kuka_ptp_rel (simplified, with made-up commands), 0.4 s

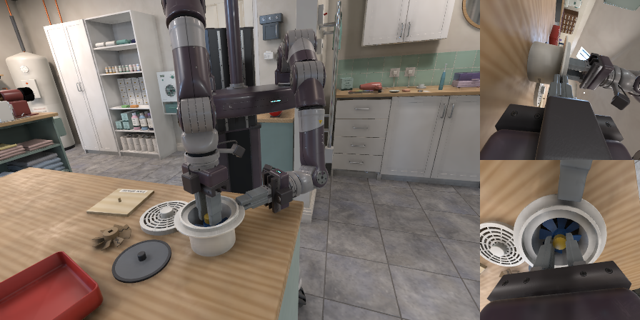R joints 10 42 34 76 -1 28 53, 483 -267 68, 0 -1 -100, 89 46 0, 25. L joints -22 80 32 52 -59 -80 104, 471 -184 72, 17 -99 -2, 1 -2 100, 4. Torso joints 769. Base. Camera 940 -335 374, -89 29 -36, 33 94 -7

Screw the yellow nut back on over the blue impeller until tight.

R: PTP_REL {A1 0.08, A2 0.22, A3 -0.16, A4 -0.22, A5 0.27, A6 0.45, A7 47.34}
R: GRIP(0.0)
L: GRIP(0.3)
